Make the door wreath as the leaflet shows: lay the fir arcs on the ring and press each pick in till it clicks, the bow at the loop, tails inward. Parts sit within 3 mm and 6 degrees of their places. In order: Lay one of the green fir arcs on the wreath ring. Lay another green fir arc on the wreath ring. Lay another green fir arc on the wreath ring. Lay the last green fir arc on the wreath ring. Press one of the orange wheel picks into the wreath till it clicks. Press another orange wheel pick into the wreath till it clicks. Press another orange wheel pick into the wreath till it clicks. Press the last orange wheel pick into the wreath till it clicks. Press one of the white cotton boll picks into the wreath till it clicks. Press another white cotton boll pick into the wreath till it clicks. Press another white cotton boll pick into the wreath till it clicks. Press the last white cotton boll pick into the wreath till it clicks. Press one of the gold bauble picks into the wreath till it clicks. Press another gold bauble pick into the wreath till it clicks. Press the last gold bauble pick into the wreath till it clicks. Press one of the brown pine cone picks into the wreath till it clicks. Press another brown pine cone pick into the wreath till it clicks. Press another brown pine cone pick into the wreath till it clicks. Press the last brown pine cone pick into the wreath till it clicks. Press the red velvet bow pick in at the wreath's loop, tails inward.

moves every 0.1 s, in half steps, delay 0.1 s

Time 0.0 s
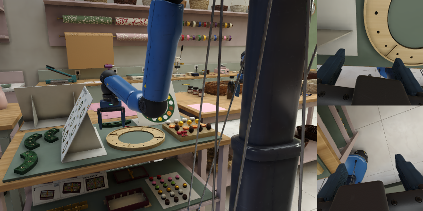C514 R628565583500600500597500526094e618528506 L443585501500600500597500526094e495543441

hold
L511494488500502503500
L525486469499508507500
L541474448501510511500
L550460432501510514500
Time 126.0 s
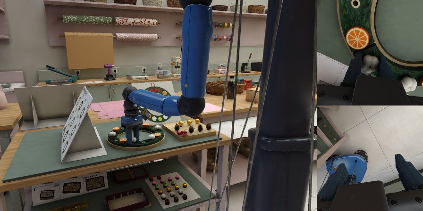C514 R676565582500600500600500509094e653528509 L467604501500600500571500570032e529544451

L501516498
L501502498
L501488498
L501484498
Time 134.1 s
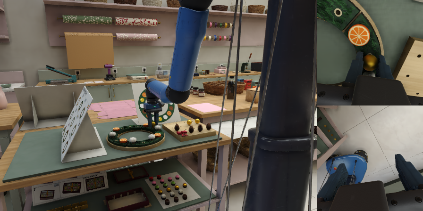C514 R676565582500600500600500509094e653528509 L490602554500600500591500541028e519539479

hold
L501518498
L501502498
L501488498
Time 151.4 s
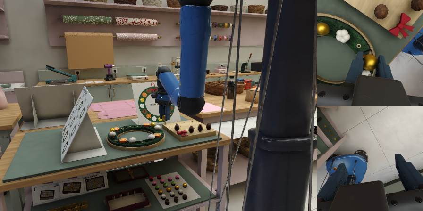C514 R676565582500600500600500509094e653528509 L504583526501600501570500429028e529544454

L424512429
L425516428
L427520429498502503500
L438522441
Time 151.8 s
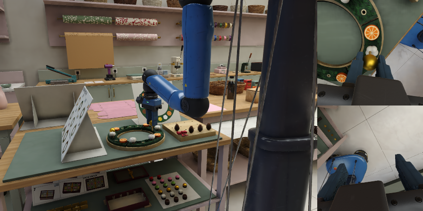C514 R676565582500600500600500509094e653528509 L488586511501600501570500429028e532544447

L456524457
L474520474
L490510489
hold
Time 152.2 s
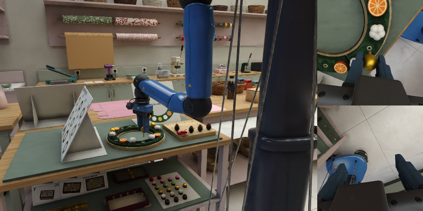C514 R676565582500600500600500509094e653528509 L480590503500600500570500428028e534544446

L500500500
hold
L498508499
L496522500
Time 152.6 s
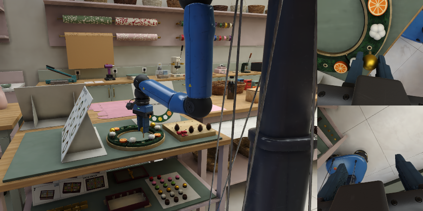C514 R676565582500600500600500509094e653528509 L480591503500600500570500428028e534544446

L494532499
L497536498
L500536500
L502534501
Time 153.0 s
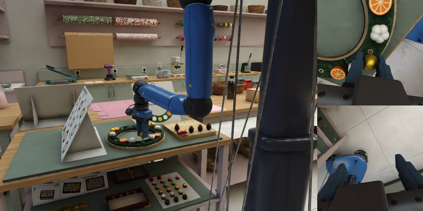C514 R676565582500600500600500509094e653528509 L479598503500600500570500428028e534544445

L500530500
L501526498
L501522498
hold
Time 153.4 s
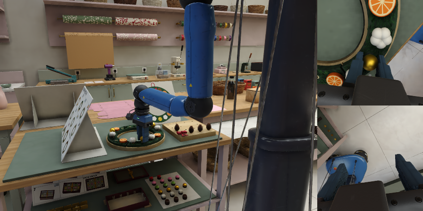C514 R677565582500600500600500509094e653528509 L479602503499600500569501428028e535544445

L501510498
L501492498
L501484498
L501484498
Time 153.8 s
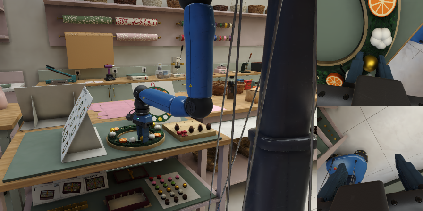C514 R676565582500600500600500509094e653528509 L479602503500600500569500428028e535544445

L501490498
hold
hold
hold
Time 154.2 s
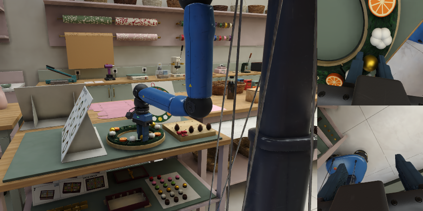C514 R676565582500600500600500509094e653528509 L479601503500600500569499428028e534544445

L500504500
L500512500500498500510
L501508498500498500508
hold
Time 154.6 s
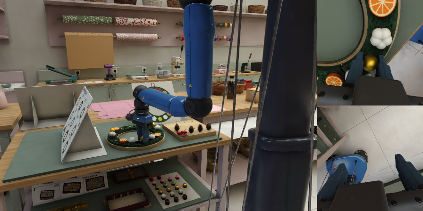C514 R676565582500600500600500509094e653528509 L479603503500600500570500429028e535544445

hold
L499498502
L499488502
L500474500
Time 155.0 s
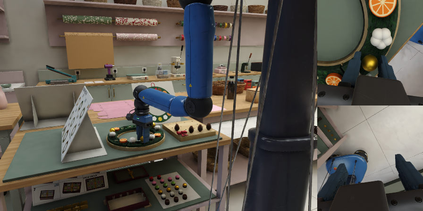C514 R676565582500600500600500509094e653528509 L479602503500600500570500429036e535544445

L501462498
L506456501
L533466516
L563482532
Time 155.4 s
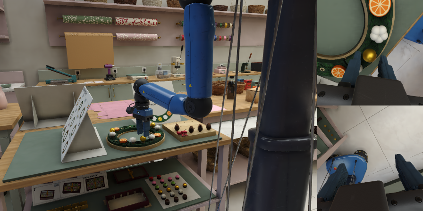C514 R676565582500600500600500509094e653528509 L480594503500600500570500429036e534544445

L581494541
L589498543
L593500543
L593498543
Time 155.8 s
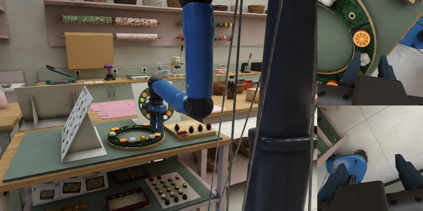C514 R676565582500600500600500509094e653528509 L498593512500600499570500429036e535544442

L593496543499498497500
L593494543
L592494545
L592496545
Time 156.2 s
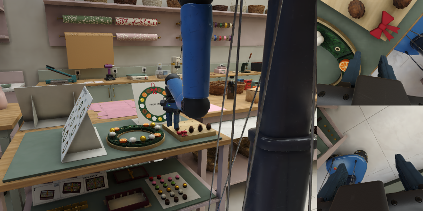C514 R676565582500600500600500509094e653528509 L518592522500600499571499429036e531544444

L589498546
L586500544501498498500
L568506535
L545512526503500499500
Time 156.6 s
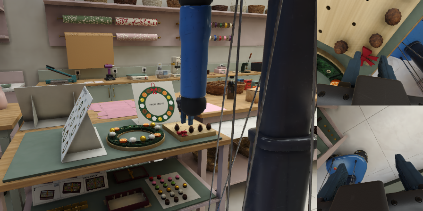C514 R676565582500600500600500509094e653528509 L537591531500600499571500430036e530544452

L522508514
L507502504501500498500
L500500500
hold
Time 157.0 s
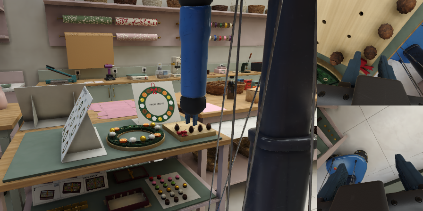C514 R676565582500600500600500509094e653528509 L541593534500600500571500430036e531544455

L498502499
L501518498
L501534498
L501540498
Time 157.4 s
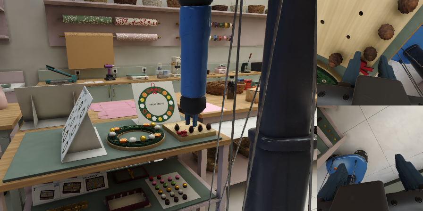C514 R676565582500600500600500509094e653528509 L541596534500600500571500430036e531544455

L499538497
L499526497
L500514500
hold
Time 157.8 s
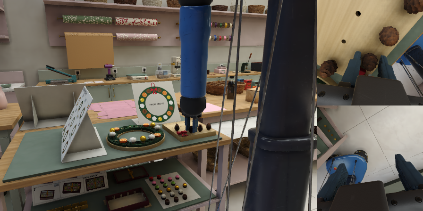C514 R676565582500600500600500509094e653528509 L541603533500600500571500430036e531544454

hold
L500500500500500500464
hold
hold
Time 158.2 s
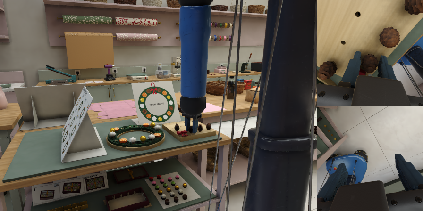C514 R676565582500600500600500509094e653528509 L542603534500600500571500430036e531544454

hold
hold
hold
L501496498
L501484498
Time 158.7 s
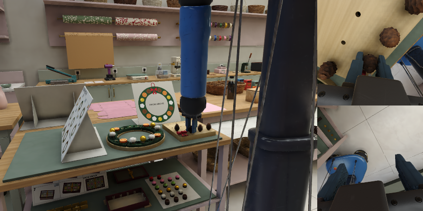C514 R676565582500600500600500509094e653528509 L541603534500600500571500430028e531544454

L500468500
L500454500
L493446500
L465444504
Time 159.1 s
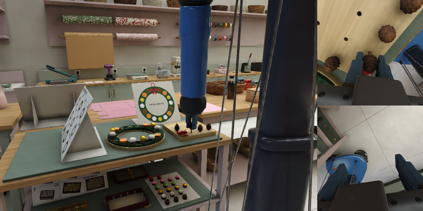C514 R676565582500600500600500509094e653528509 L542597533500600500571500430028e531544454

L435446509
L412458514498502499500
L397474514
L391484517
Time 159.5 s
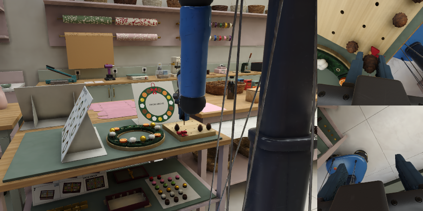C514 R676565582500600500600500509094e653528509 L529586535501600500571499429028e530544457

L391490520
L390498522
L390502522
L391504524
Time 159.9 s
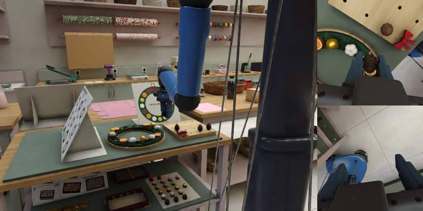C514 R676565582500600500600500509094e653528509 L502583540502600500570498429028e524543467

L391508524
L390510526
L392510527
L393510528501502503500
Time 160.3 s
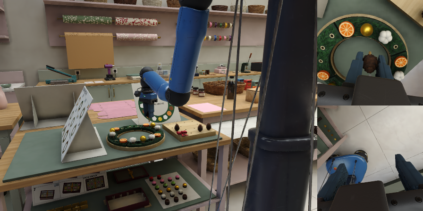C514 R676565582500600500600500509094e653528509 L479585545502600499570498429028e514539478

L393512528
L393512528
L399514527
L421518522
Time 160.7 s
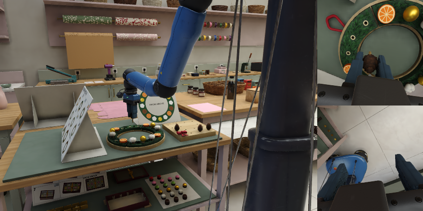C514 R676565582500600500600500509094e653528509 L456588551501600499570499428028e501530489

L447520514
L474512508
hold
hold
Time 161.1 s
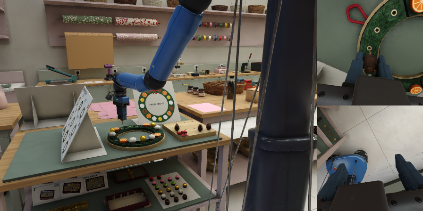C514 R676565582500600500600500509094e653528509 L446591554501600499570499428028e496526492

hold
L500500500
L497508501502500501500
L497522498
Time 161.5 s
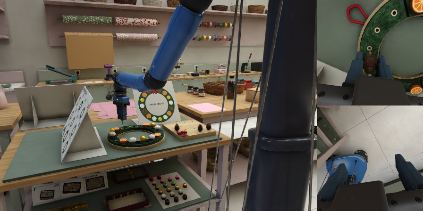C514 R676565582500600500600500509094e653528509 L446591554500600500570500428028e496526492

L498532496
L498536499
L500536500
L500534500
